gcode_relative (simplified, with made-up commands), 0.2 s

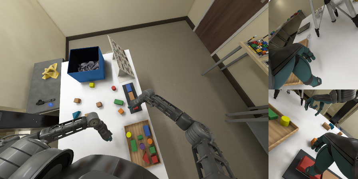R 359 53 99, 1 0 -100, -63 78 0, 60, tips 15 10 125, 23 84 125, 6 85 126, -10 40 66. L 88 201 111, 0 -1 -100, 63 78 -1, 60, tips 15 -9 124, 24 -84 126, 6 -84 125, -10 -40 66. Base. Head 17 69. Camera 214 17 904, 35 11 -93, 30 -95 0

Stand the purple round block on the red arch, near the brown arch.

T1 G91 G1 X-41.1 Y-21.5 Z-0.2 A-0.1 B0.1 C6.1 S59.8
T2 G91 G1 X0.0 Y0.0 Z0.0 A0.0 B0.0 C0.0 S60.7
